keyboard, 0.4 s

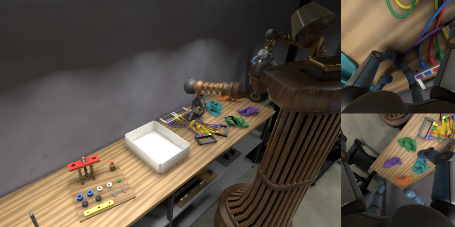R 750 666 1703, 0 100 0, -70 0 72, 163, tips 0 -148 155, 80 0 179, 0 35 132, -80 0 179. L 307 1150 1787, -2 100 -3, -56 -4 -83, 163, tips 0 148 155, 20 0 179, 0 -34 132, -20 0 179. Base. Camera 1170, 3 54 84, 100 -5 0

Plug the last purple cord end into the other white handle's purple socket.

R> x1 L> f2 index 1 -1 2
